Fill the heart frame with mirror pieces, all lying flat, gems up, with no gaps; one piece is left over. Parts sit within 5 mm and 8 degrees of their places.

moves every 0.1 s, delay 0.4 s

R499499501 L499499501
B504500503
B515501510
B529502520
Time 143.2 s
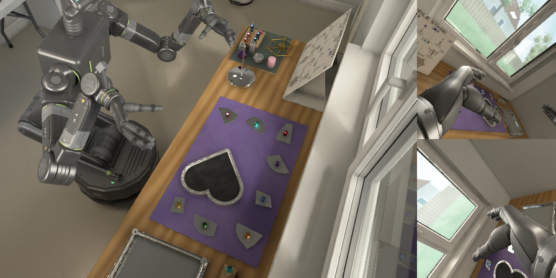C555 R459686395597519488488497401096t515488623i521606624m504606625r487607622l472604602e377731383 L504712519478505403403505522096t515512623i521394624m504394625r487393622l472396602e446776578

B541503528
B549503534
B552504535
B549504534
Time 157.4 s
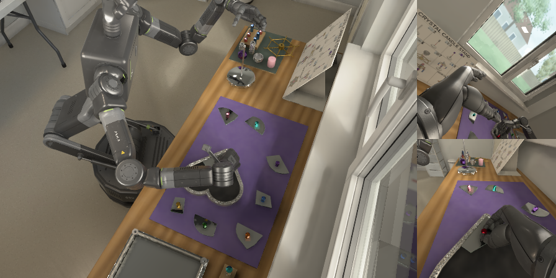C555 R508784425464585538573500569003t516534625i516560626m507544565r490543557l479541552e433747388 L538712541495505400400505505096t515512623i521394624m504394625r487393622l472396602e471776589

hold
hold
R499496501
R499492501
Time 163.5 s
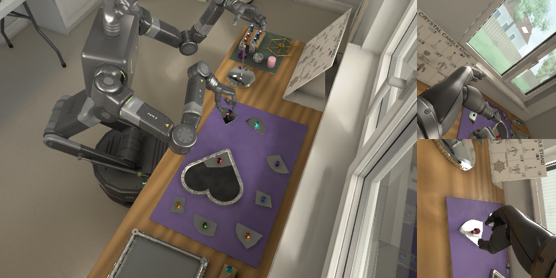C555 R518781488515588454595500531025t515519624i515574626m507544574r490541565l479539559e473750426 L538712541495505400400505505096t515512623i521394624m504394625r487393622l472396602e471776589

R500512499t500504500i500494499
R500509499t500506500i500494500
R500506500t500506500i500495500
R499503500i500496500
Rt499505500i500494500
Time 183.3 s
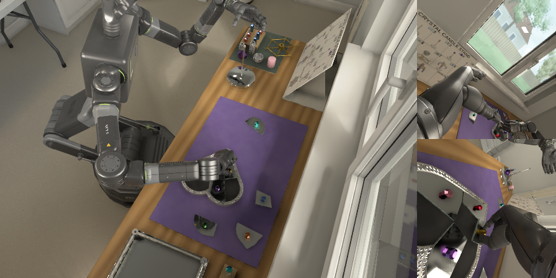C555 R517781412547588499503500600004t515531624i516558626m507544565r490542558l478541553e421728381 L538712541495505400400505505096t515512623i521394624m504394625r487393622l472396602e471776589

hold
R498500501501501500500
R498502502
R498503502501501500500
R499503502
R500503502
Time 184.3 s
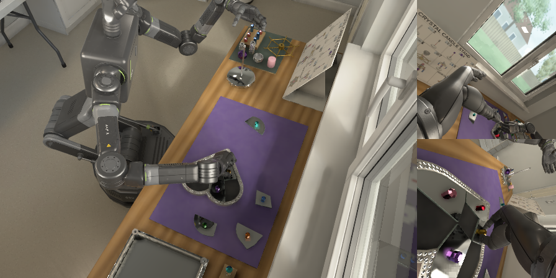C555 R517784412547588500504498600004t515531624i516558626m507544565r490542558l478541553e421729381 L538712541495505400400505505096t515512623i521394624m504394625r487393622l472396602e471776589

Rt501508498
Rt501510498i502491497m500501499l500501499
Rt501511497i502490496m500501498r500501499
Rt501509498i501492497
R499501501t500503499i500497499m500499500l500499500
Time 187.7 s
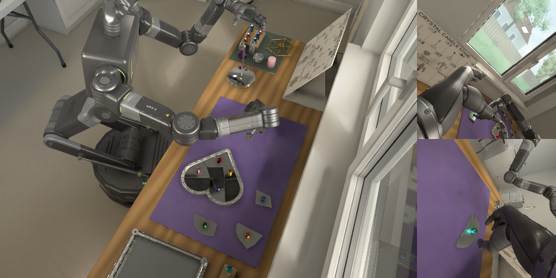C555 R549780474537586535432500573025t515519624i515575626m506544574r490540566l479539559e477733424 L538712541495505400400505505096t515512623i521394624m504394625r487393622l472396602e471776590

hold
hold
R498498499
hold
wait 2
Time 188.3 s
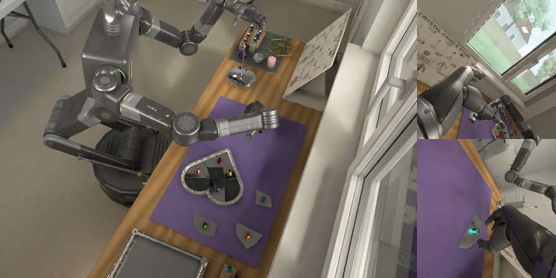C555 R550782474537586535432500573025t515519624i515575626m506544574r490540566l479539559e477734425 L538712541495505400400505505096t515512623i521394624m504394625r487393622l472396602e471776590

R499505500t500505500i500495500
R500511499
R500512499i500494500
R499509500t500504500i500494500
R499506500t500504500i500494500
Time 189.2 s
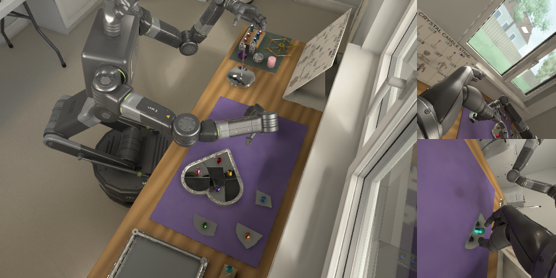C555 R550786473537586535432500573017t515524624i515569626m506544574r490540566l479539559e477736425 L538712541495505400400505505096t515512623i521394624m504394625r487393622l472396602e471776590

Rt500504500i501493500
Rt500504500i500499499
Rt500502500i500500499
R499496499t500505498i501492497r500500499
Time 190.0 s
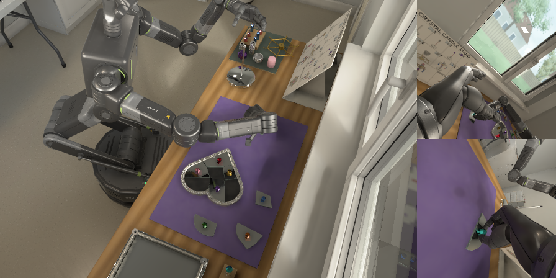C555 R550787473537586535432500573005t515532625i516560626m506544574r490540566l479539559e477737426 L538712541495505400400505505096t515512623i521394624m504394625r487393622l472396602e471776590

R488478489500511499500m500500497l500500498
R483480484500515499500t501507498m500500497r500500497l500500498
R479482481501519499500
R477484478501522499500m500500497r500501498l500501498
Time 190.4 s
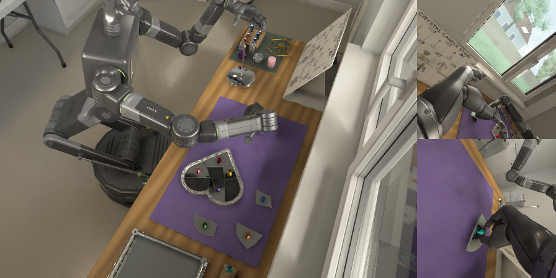C555 R549782473538586534433500575005t515531624i516557626m506544571r490540563l479539557e476735423 L538712541495505400400505505096t515512623i521394624m504394625r487393622l472396602e471776589

R476485477501523499500
R475491477501524500500e460490467
R475496478501524500500r499501499e459490471
R476499478500524499500e461492476
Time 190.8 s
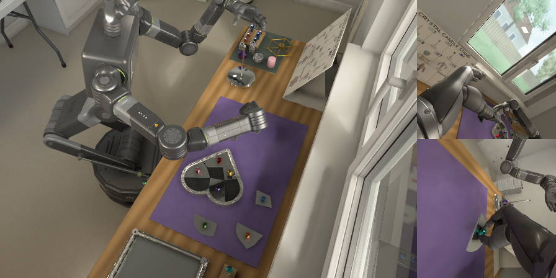C555 R543774466545586525451501587005t515531624i516557626m506544568r490540560l479540554e465730406 L538712541495505400400505505096t515512623i521394624m504394625r487393622l472396602e471776590

R476499477500524499500t501509498i501492498m500500499r500501499e461493479
R476499477500524499500t501508498r500501499
R476499477500524500500t501510498i502491497l500501499
R477499478500524500500t501511497i502489496m500501498r500501499
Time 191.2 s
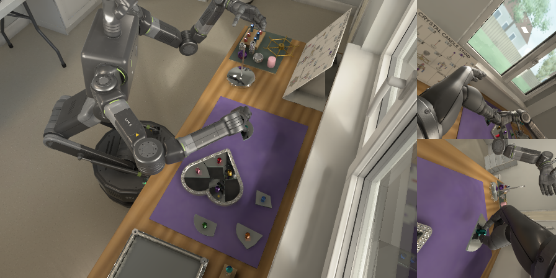C555 R533771455552585508484500599005t515531624i516557626m507544566r490541559l479541553e447726392 L538712541495505400400505505096t515512623i521394624m504394625r487393622l472396602e471776589

R477499477500525499500t501512497i502488496r500501498l500501499
R478499477501524499500t501514496i502487495
R478499477501524499500t501515495i502485494l500500499
R478499477501525498500
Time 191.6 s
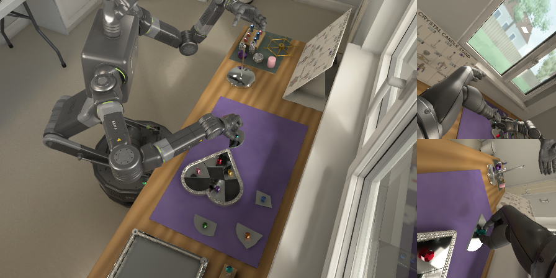C555 R524771444553584489520500598005t515531624i516557626m507544565r490542558l478541552e431724384 L538712541495505400400505505096t515512623i521394624m504394625r487393622l472396602e471776589

R478498477501525498500i502486495
R478498477501525497500
R478498476501525497500
R478499476500524498500
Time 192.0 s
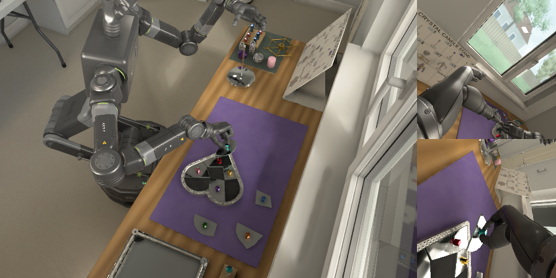C555 R514771433547584472553499585005t515532624i516557626m507545563r490543556l478542551e417724380 L538712541495505400400505505096t515512623i521394624m504394625r487393622l472396602e471776589

R479498476500525498500
R479499477500525498500t501513496i502487495m500500499
R479500476500524498500t501511497i502488496
R480504478499522498500t502513496i503487495
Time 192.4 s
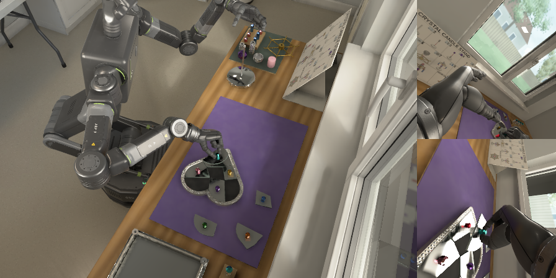C555 R504771422537583458580495560004t515532624i516557626m507545563r490543556l478542551e406725379 L538712541495505400400505505096t515512623i521394624m504394625r487393622l472396602e471776589

R481509479499522498500t502512497i502488496
R484513483499518498500t501510497i501490496
R488513487499513497500t501507498i500493498m500500501
R492512492499509497500r500500501l501500501
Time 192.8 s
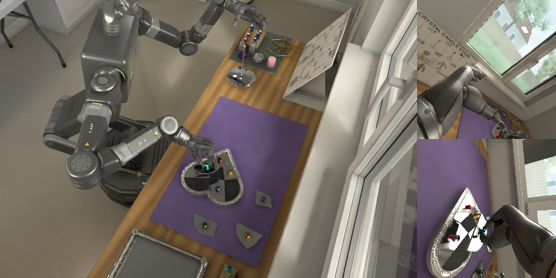C555 R495771411523582448595492529005t515532624i516557626m507545563r490543556l478542551e400725379 L538712541495505400400505505096t515512623i521394624m504394625r487393622l472396602e471776589

R495510496500505498500i501493498m500499502
R497508499l501499501
R499506500500501500500r500499501
R500503501
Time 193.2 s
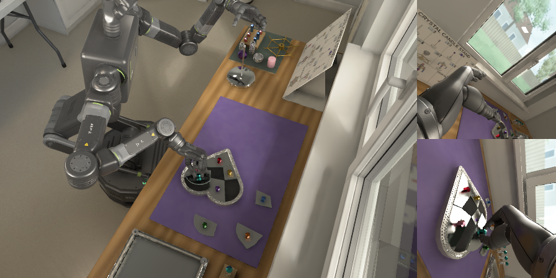C555 R488776403511581442599488503005t516531624i516557626m507545563r490543556l478542551e399725379 L538712541495505400400505505096t515512623i521394624m504394625r487393622l472396602e471776589

hold
hold
hold
hold
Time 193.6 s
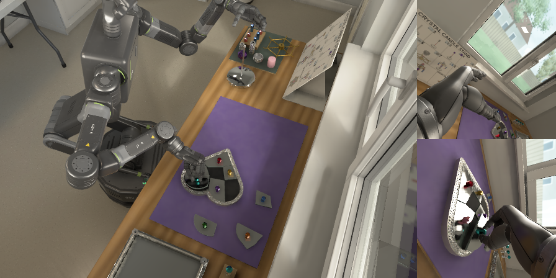C555 R487780401510581442599486498005t516531624i516557626m507544564r490543557l479541552e400725379 L538712541495505400400505505096t515512623i521394624m504394625r487393622l472396602e471776589

hold
R499498502
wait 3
R501499501497499499500
R502500502496498498500
R501503502497499498500
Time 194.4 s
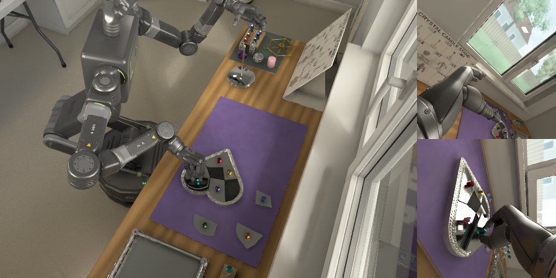C555 R487781402510581442599486497005t516531624i516557626m507544564r490542558l479541552e400725379 L538712541495505400400505505096t515512623i521394624m504394625r487393622l472396602e471776589

R500504502
R497503502
R496500503
R497500503502500503500t499507498m500500501l500500501
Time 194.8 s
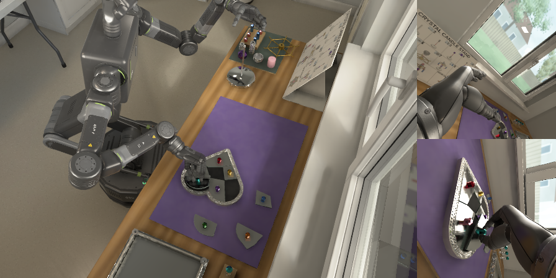C555 R488781402512579439599485500005t516531624i516557626m507544564r490542558l479541552e401726379 L538712541495505400400505505096t515512623i521394624m504394625r487393622l472396602e471776589

R500502501504500506500
R501503500505500508500
R502503500506500508500t501506499
R501502500505500506500t501507498i502491497
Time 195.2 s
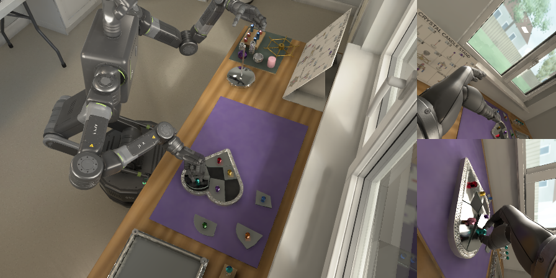C555 R487782403512578439599484499005t516531624i516558626m507544564r490542558l479541552e402726379 L538712541495505400400505505096t515512623i521394624m504394625r487393622l472396602e471776589

R500501500503500504500t501506499m500500499
Rt501507498i501492497
Rt501508498i501491497l500500499
Rt501510497i501490497r500501499l500501499
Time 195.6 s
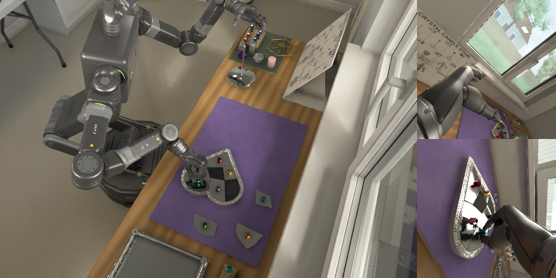C555 R488785402503584445600496498005t515531624i516558626m507544565r490542558l478541553e403726379 L538712541495505400400505505096t515512623i521394624m504394625r487393622l472396602e471776589

Rt501511497i502488496m500501499
Rt501509498i502490497
Rt500503499i500497499m500499500
R499500501t500499500i500501500m500499501r500499501l500499501
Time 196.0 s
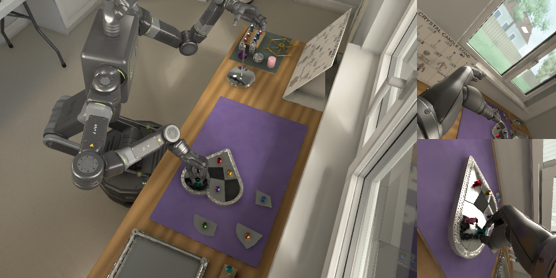C555 R488785402501585447600498498005t515532624i516558626m507544564r490542558l478541552e403726379 L538712541495505400400505505096t515512623i521394624m504394625r487393622l472396602e471776589

R499499501t500498500i500501500
R499496501t500498500i500502500
R500491501t501497500i500502500
R500485500t500495500i499507499m500500501r500500501
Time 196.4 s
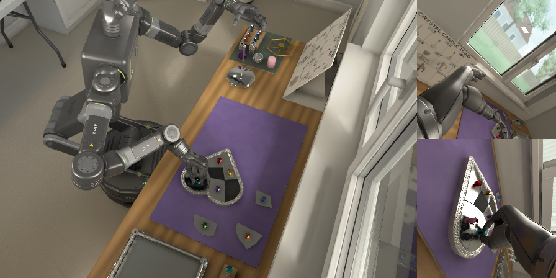C555 R488785402501585447600498499005t515531624i516558626m507544564r490543557l478542552e403726379 L538712541495505400400505505096t515512623i521394624m504394625r487393622l472396602e471776589

R500480498t500490500i499513499m500499505r500500502l501499503
R500479494500502500500t500490500i499513499m500500504l501499504
R502481487500505500500t500494500m499500504r500497504
R503485479500507501500t500498500i500503500m499500505r500497504l500500503
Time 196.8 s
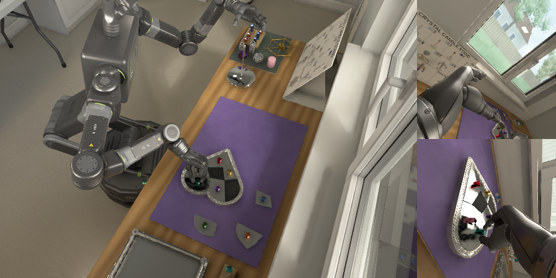C555 R488783402501585447600498499009t515528624i516561626m507544565r490542558l478541553e403726379 L538712541495505400400505505096t515512623i521394624m504394625r487393622l472396602e471776589

R505491469501510501500
R507495461501512500500r500500502l500500502
R507498455501514500500m500500502
R507499453501514500500r500501501
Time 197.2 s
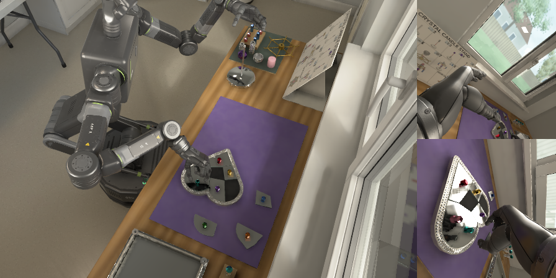C555 R488776398498585447600498494025t515519624i515574625m506544570r490540562l478540556e401725379 L538712541495505400400505505096t515512623i521394624m504394625r487393622l472396602e471776589

R508498455501514499500r500501501
R507499459501513499500r500501501l501499501
R505503466501511500500r500501501
R504507474500508500500
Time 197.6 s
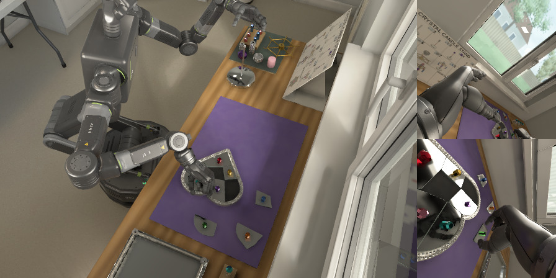C555 R491774381488586450597500476025t515519624i515575625m506543574r490539564l478540559e401725379 L538712541495505400400505505096t515512623i521394624m504394625r487393622l472396602e471776589

R502510483500505500500
R501511491500503499500
R500510497
R499508500
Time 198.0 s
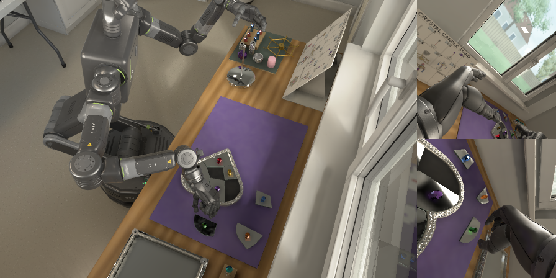C555 R494776364479587455591500459025t515519624i515575625m506543574r490540566l479539560e404725379 L538712541495505400400505505096t515512623i521394624m504394625r487393622l472396602e471776589

hold
hold
hold
R500505501t500505500i500496500
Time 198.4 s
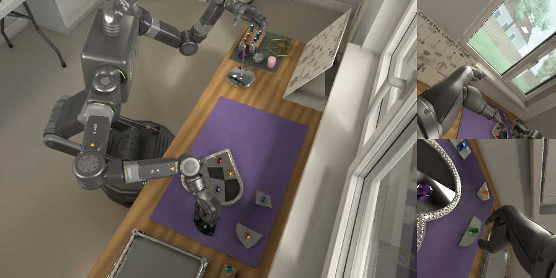C555 R494781360478587456589500455025t515519624i515575625m506543574r490540566l479539560e406725379 L538712541495505400400505505096t515512623i521394624m504394625r487393622l472396602e471776590

R500510501
R500511501t500505500i500496500
R500508501t500504500i500496500
R499505501t500504500i500496500
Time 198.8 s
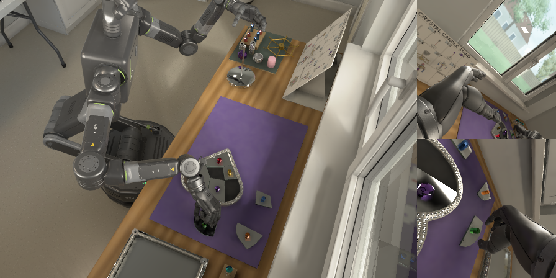C555 R494782360478587456589500455025t515519624i515575625m506543574r490540566l479539560e406725379 L538712541495505400400505505096t515512623i521394624m504394625r487393622l472396602e471776590

R499503500t500504500i500496500
Rt500504500i500496500
Rt500504500i500496500
Rt500504500i500496500
